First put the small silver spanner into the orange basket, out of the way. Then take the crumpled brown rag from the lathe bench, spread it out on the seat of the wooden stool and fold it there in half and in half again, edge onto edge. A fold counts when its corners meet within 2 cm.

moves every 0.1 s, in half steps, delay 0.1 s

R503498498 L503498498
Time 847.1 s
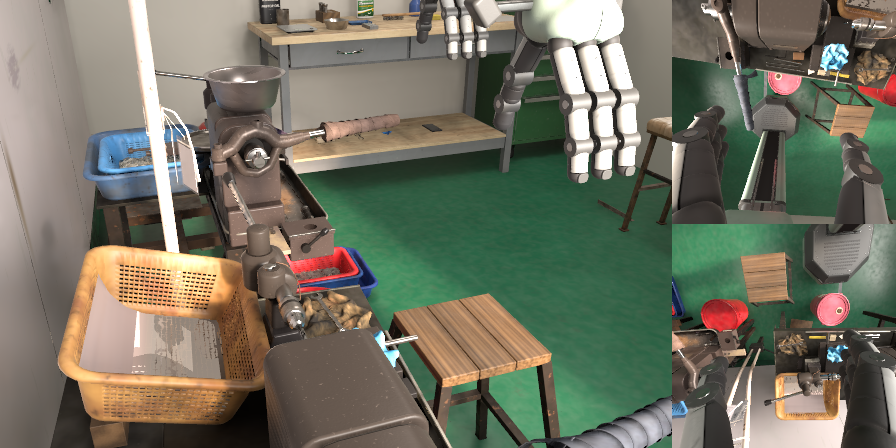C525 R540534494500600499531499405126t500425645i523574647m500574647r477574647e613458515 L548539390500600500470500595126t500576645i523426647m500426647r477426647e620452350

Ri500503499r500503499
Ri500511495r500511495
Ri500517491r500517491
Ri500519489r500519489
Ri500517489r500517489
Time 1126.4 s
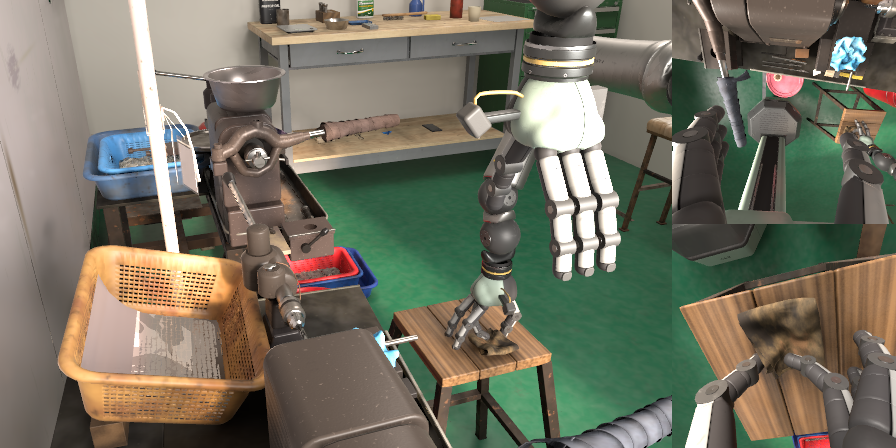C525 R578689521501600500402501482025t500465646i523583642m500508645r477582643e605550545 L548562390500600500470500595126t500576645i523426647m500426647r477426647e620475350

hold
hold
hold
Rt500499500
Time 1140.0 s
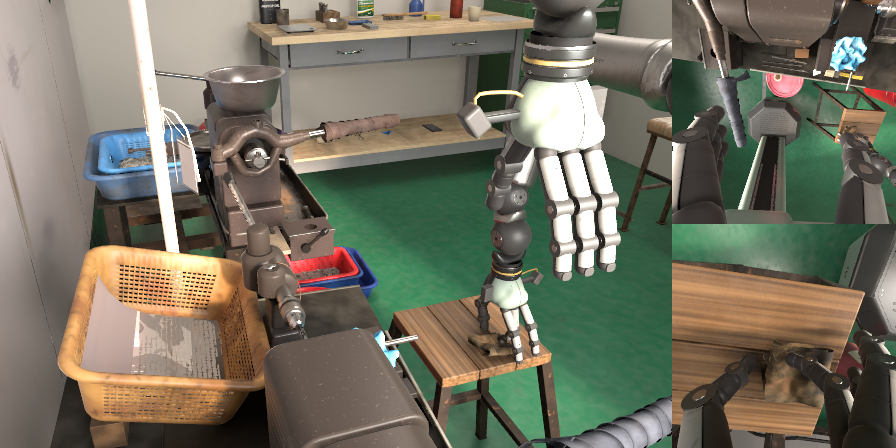C525 R583689520499600501550501413035t500456645i523583642m500509646r477582643e605548545 L548562390500600500470500595126t500576645i523426647m500426647r477426647e620476350

hold
R502492499
R502486499
R502484499
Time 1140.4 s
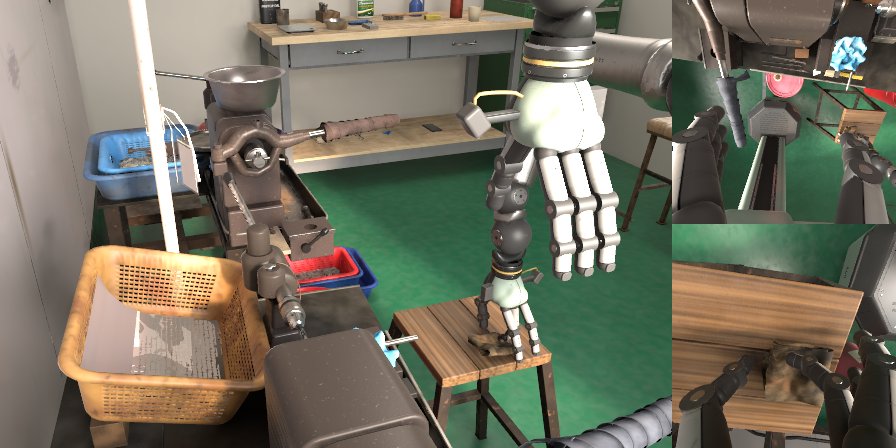C525 R583688520499600501550501413036t500456645i523583642m500510646r477582643e605547545 L548562390500600500470500595126t500576645i523426647m500426647r477426647e620476350

R502484499
R500484500
R502482499
R503474498
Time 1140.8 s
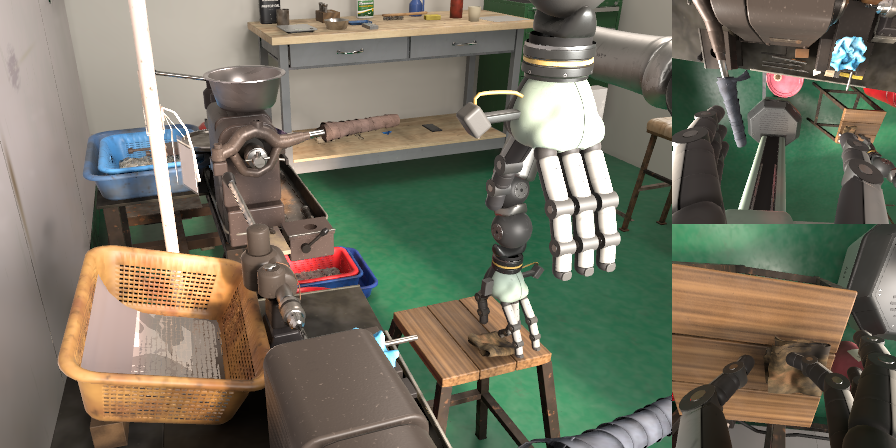C525 R582685520499600501550501413036t500456645i523583642m500510646r477582643e606545545 L548562390500600500470500595126t500576645i523426647m500426647r477426647e620476350

R502470499
R502470499
R503476498e514488503
R503486501
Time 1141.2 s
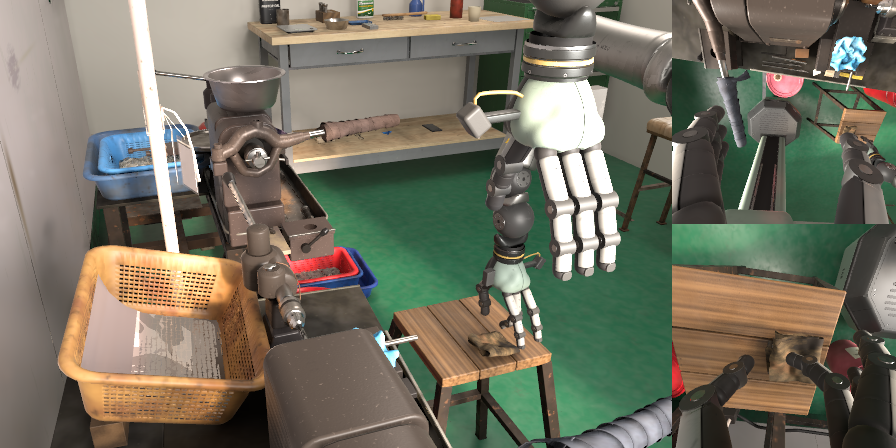C525 R583679520499600501550501413036t500456645i523583642m500510646r477582643e608540545 L548562390500600500470500595126t500576645i523426647m500426647r477426647e620476350

hold
R502498499
hold
hold
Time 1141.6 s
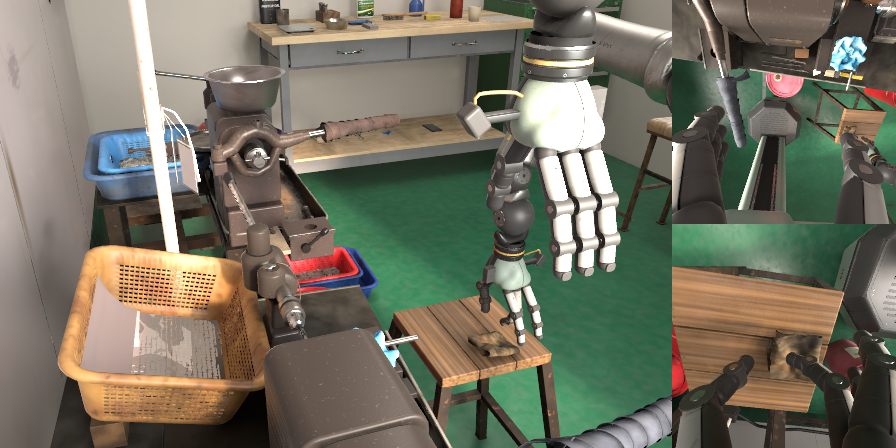C525 R583678520499600501550501413036t500456645i523583642m500510646r477582643e609539546 L548562390500600500470500595126t500576645i523426647m500426647r477426647e620476350

hold
R501498502496500500500
R499500506490498499500
R496500512483498496500
R495500515478496495500
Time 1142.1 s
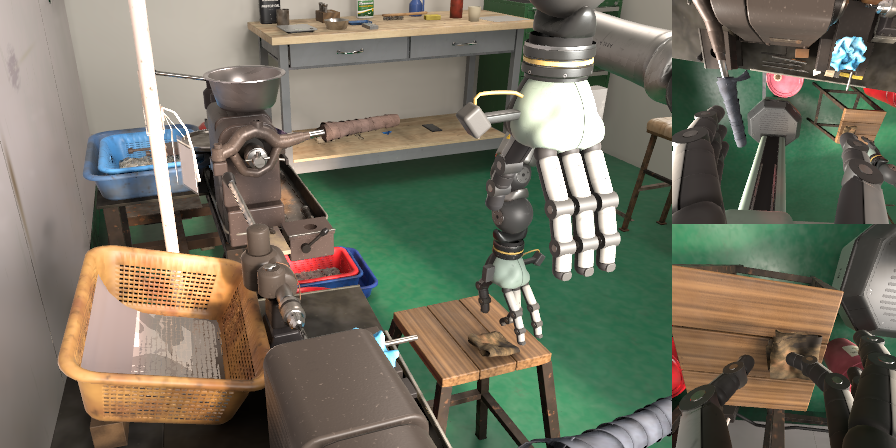C525 R582678521500600497551498414036t500456645i523583642m500510646r477582643e610539546 L548562390500600500470500595126t500576645i523426647m500426647r477426647e620476350

R495500518471496495500
R493500519466494495500
R491500520465494494500
R493500519467494493500
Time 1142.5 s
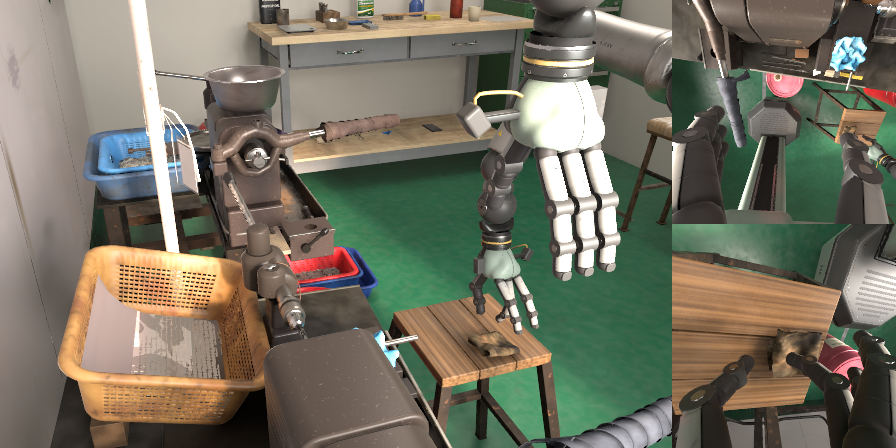C525 R581679524505596473553475419036t500456645i523583642m500510646r477582643e609540546 L548562390500600500470500595126t500576645i523426647m500426647r477426647e620476350

R493500519465496494500
R493502519466496495500
R494502516471496495500
R496500512475496494500
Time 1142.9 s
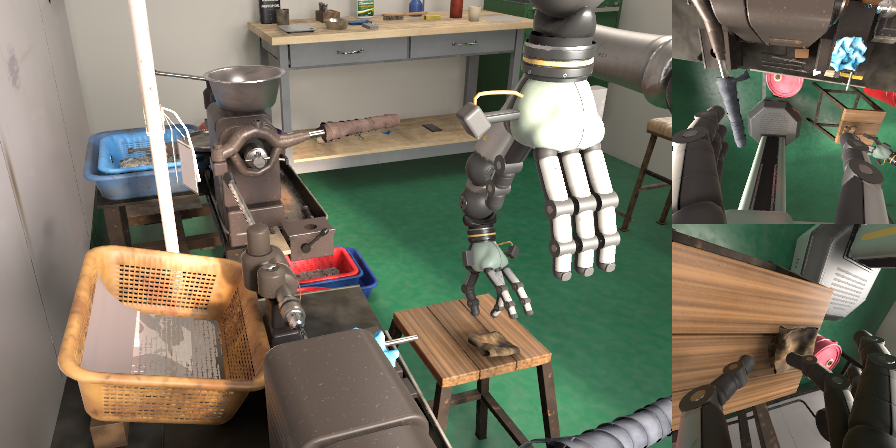C525 R579679529511586450554453431036t500456645i523583642m500510646r477582643e605548545 L548562390500600500470500595126t500576645i523426647m500426647r477426647e620476350

R498498508482496497500
R499498506488498500500 L503498498
hold
hold
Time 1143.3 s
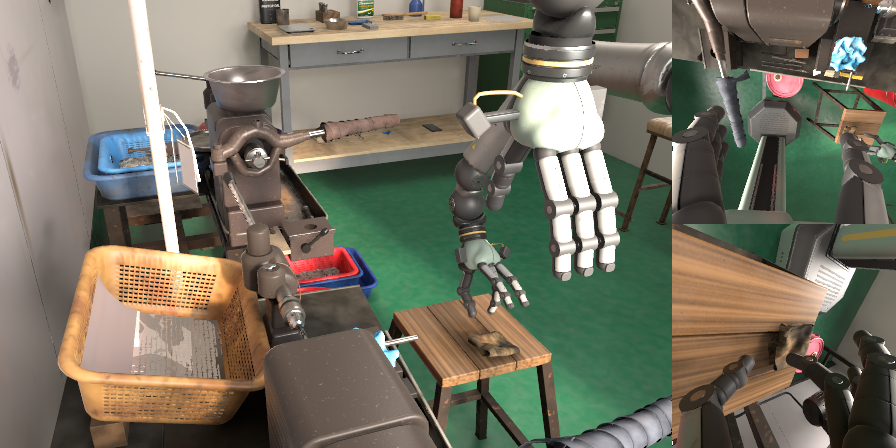C525 R578679530513579440555444438036t500456645i523583642m500510646r477582643e604552544 L548562390500600500470500595126t500576645i523426647m500426647r477426647e620476350

hold
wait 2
Rt500518500m500508499
hold
Rm500508500
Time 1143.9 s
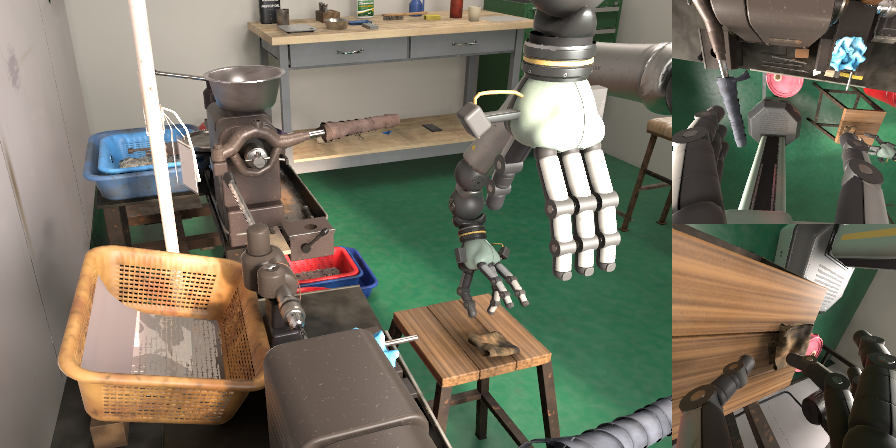C525 R578679530513579440555444438033t500462645i523583642m500512646r477582643e604553544 L548561390500600500470500595126t500576645i523426647m500426647r477426647e620475350

Rm500511501
Rm500511501
hold
hold
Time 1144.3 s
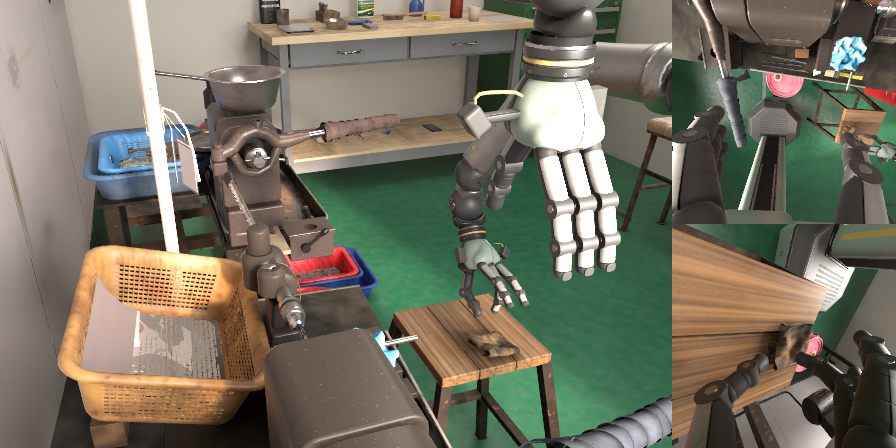C525 R578679530513579440555444438033t500473645i523583642m500524646r477582643e604553544 L548562390500600500470500595126t500576645i523426647m500426647r477426647e620476350

hold
hold
R503498498503496501500
R503498498505492504500
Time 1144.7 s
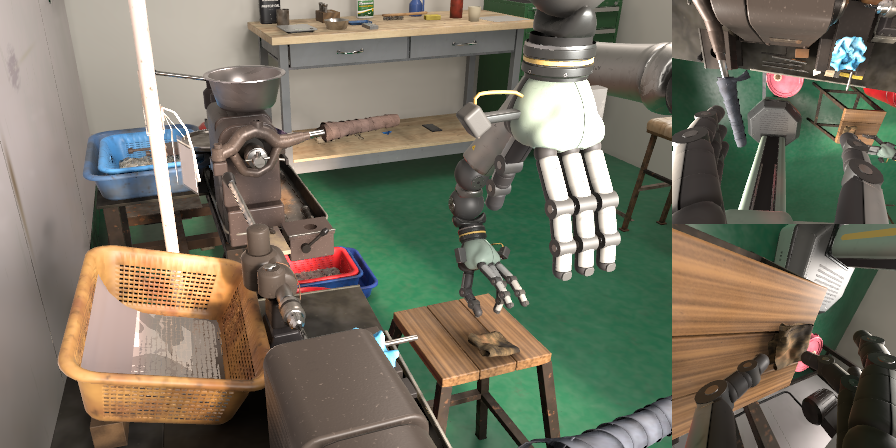C525 R578679530514579440555444438036t500473645i523583642m500527646r477582643e604553544 L548562390500600500470500595126t500576645i523426647m500426647r477426647e620476350

R504498495509484506500
R505498492511480510500
R505498492515476512500
R506498491516472514500
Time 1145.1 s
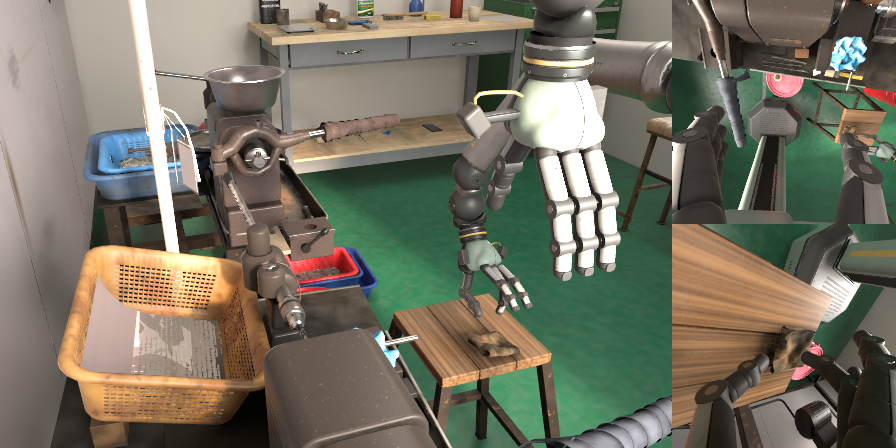C525 R578680529516585450568454443036t500473645i523583642m500527646r477582643e604549545 L548562390500600500470500595126t500576645i523426647m500426647r477426647e620476350

R507498488517472515500
R506498491519472514500
R506498491517472513500
R506500491516472514500
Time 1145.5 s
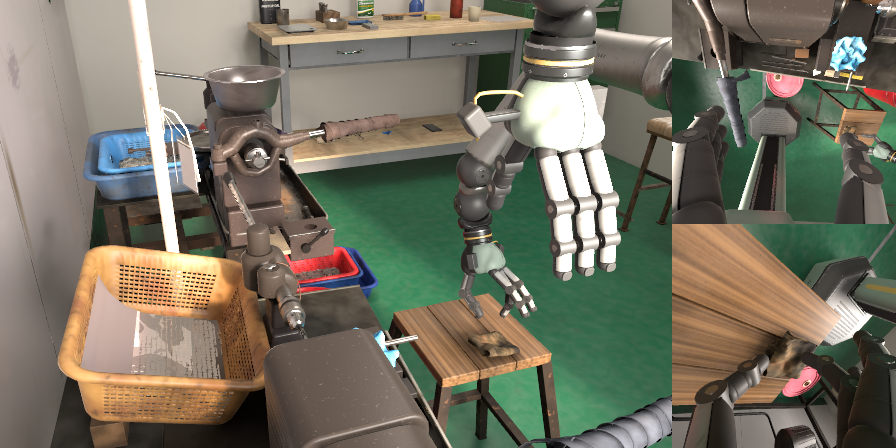C525 R579680528516592463582467453036t500473645i523583642m500527646r477582643e606546545 L548561390500600500470500595126t500576645i523426647m500426647r477426647e620475350

R506500491517472515500
R508498490517470515500
R508498490517472513500
R508500490517472513500
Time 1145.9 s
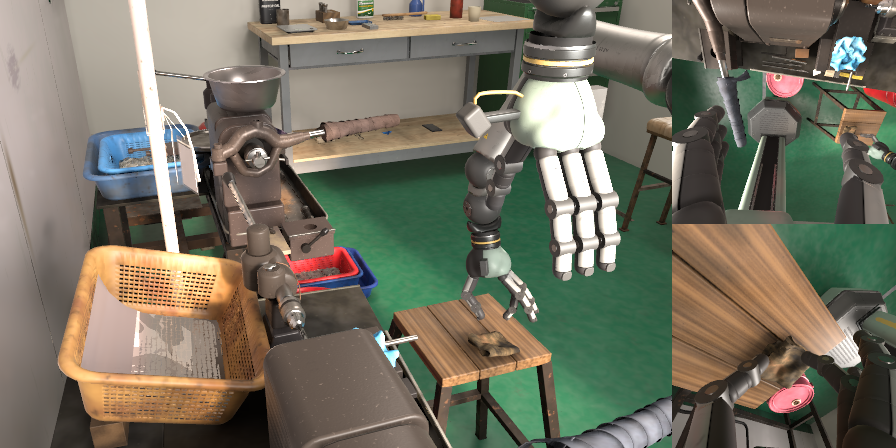C525 R581680527512597479593481469036t500473645i523583642m500527646r477582643e607542545 L548562390500600500470500595126t500576645i523426647m500426647r477426647e620476350

R508500490516472514500
R507498493516472514500
R507498493516476514500
R507500493513480513500
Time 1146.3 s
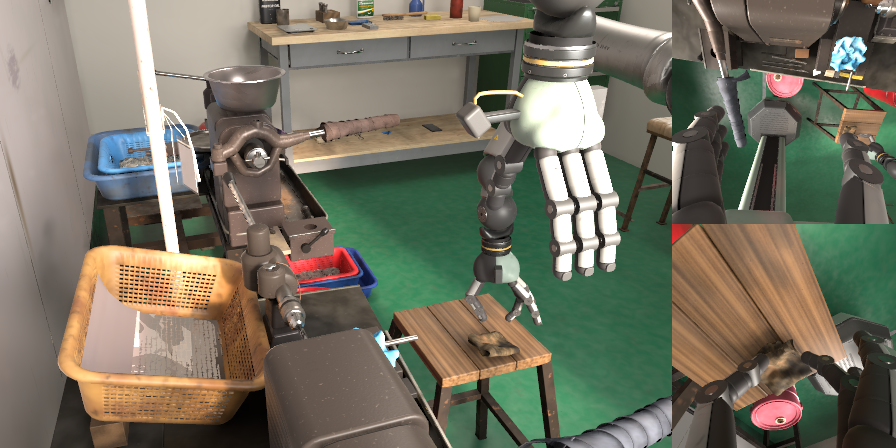C525 R581680525506600493599494488036t500473645i523583642m500527646r477582643e608540545 L548562390500600500470500595126t500576645i523426647m500426647r477426647e620476350

R506500494510484508500
R504498495505490504500
R501498497502496503500
hold
